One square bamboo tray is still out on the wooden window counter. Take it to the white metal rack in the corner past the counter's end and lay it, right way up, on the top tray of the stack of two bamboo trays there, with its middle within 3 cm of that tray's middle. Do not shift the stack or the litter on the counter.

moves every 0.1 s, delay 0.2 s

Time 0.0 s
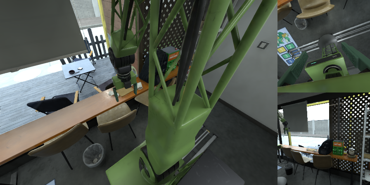C545 R479615353500600500587500549104e514463289

hold
B500502496
B500509487
B500519475
B500528462
B500536450
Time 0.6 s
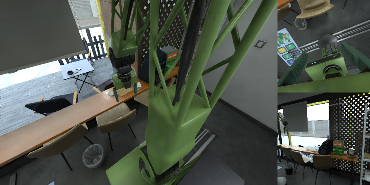C545 R479615353500600500587500549104e514463289

B498544440
B495550433
B492554427
B489556424
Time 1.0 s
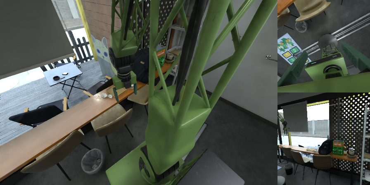C545 R479615353500600499587500549104e515463290

B486557422
B483555423
B480551426
B479546432
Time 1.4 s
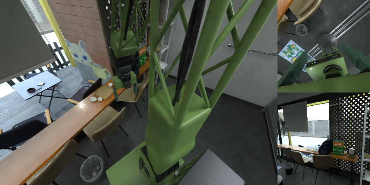C545 R479615353500600499587500549104e515463291

B480540440
B482532449
B485524460
B489516472
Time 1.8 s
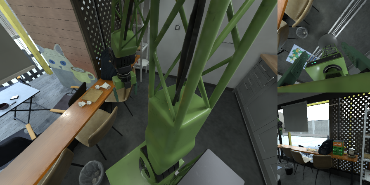C544 R479615353500600500587500549104e514463290

B493509485
hold
hold
hold
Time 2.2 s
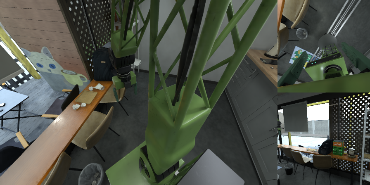C544 R479615353500600500587500549104e514463289

hold
hold
R494501510
R486503522
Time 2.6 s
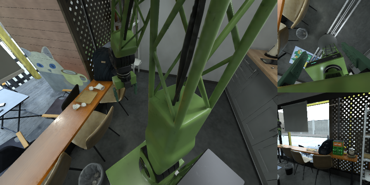C545 R479615353500600500587500549104e514463289

R477506535501499501500
R472507543
R469509549502499501500
R466512552502498501500
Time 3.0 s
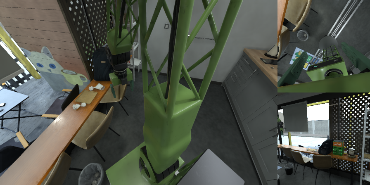C545 R472617363500600500587500550104e509464297

R465515552502498501500
R465516550502499501500
R465519550502499501500
R465521549502499501500
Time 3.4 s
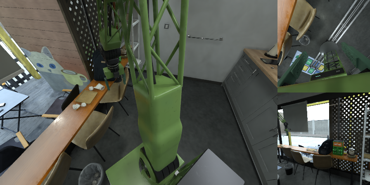C545 R457622385499600502586500551104e496468318

R464523548502499502500
R464524547503499502500
R465527546503498501500
R465529545502498501500
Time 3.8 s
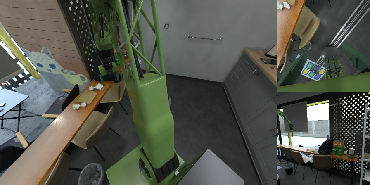C545 R442631405497600504585500553104e483477338

R464531544502499501500
R465532542502499502500
R465534540502499502500
R466536539502499501500
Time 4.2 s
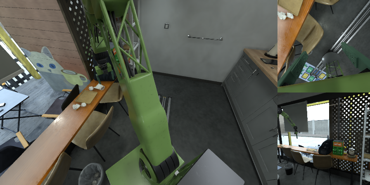C545 R427644424496600506584500554104e470489357

R466539538503499501500
R466540536503498502500
R468540534
R471538530502499501500
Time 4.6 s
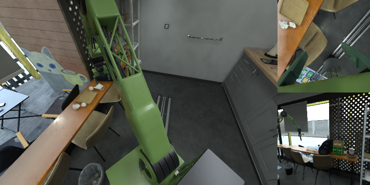C545 R412660440495599509583500556104e457504373

R477531524502499501500
R483522516
R491511509
R497504503501500501500
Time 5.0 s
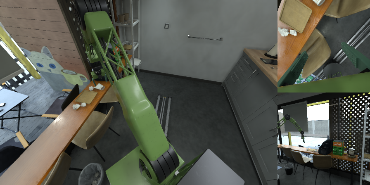C545 R401674452494599510582500557104e447520385

hold
hold
R498504512505493498492
R496507524510486496475
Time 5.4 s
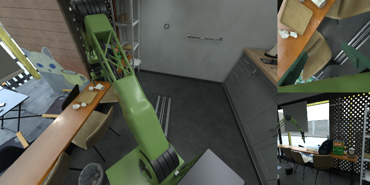C545 R399676453493599511582500557104e445522387

R491509533513480495500
R488510536515477495500
R485510536515475495478
R481509532514475496500
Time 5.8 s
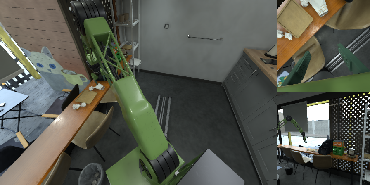C545 R397679464494597524567486573079e442526389

R478508527513475497500
R476507524512475497480
R475509520511476497500
R474509515509477498500
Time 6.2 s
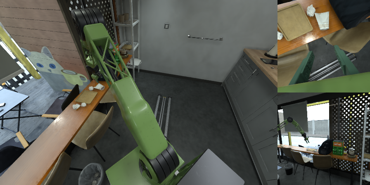C545 R388683476488591539536468588057e438533393

R474509510508477498500
R474509508507477498500
R475510505506478498487
R478510502505480498500
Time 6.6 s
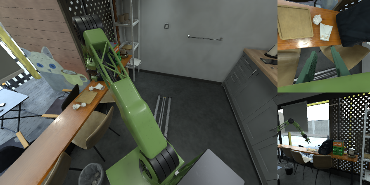C545 R378687482477587544503455589039e434540396

R480510499504481498500
R481511497503481498500
R481512497503481497500
R482513495502480497500
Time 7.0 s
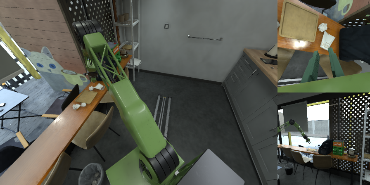C545 R369692482467585542476450583026e432545399

R484515490501478496500
R486519487501477494500
R486521486501476494500
R489522485500476494500
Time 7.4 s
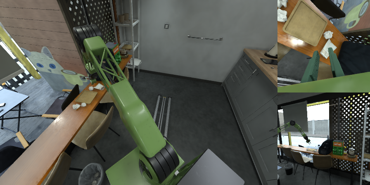C545 R362698479460586533449450570026e429551401

R495525483500474492500
R498528481500473491500
R501527481499474490500
R505525484499477490500
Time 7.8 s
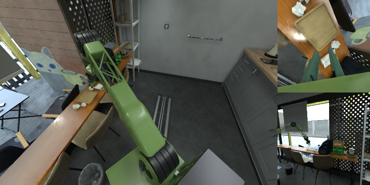C545 R358708472460590519422456545026e426558403

R505519489499483492500
R503510494500492496500
R501502498500498499500
R500499500
